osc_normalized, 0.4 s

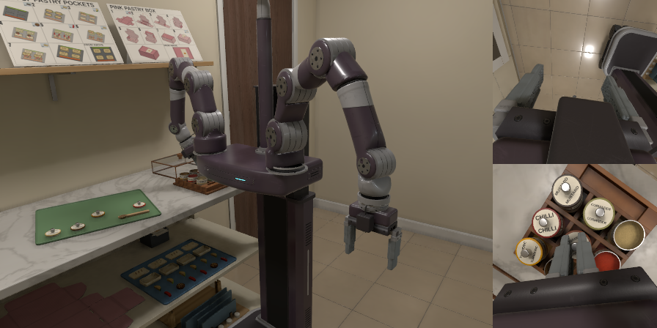R -78 -431 80, -33 29 -90, 66 75 0, 12. L 172 527 98, 0 0 -100, 0 -100 0, 94. Base. Camera 885 858 542, -67 -69 -27, -71 71 -4

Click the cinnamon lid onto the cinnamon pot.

[-0.003, 0.000, -0.033, 0.001, -0.012, -0.002, 0.49, -0.003, 0.003, -0.001, 0.000, 0.000, 0.000, -1.00, 0.000, 0.000, 0.000]
